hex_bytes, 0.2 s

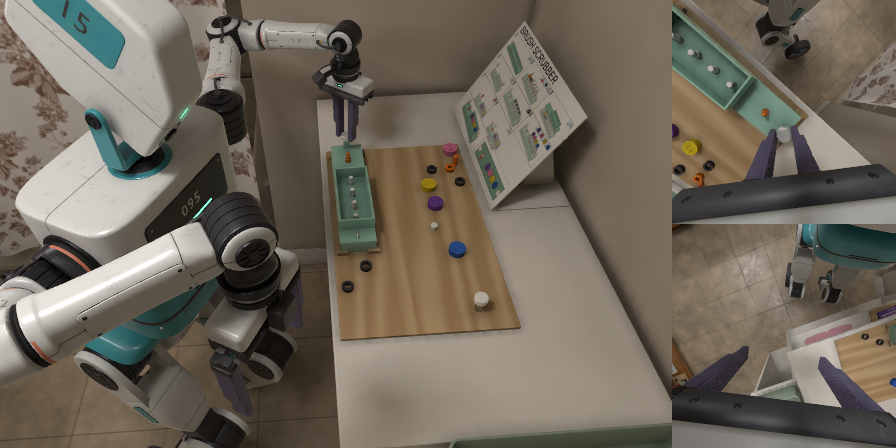R -104 642 349, 0 100 0, 42 0 91, 128. L 6 834 1092, 0 100 -1, -81 0 59, 26. Base. Camera 926, -2 73 68, 100 2 0

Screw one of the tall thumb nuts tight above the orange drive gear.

8008008008008008000008018008007FC7EAD14FF0800800800
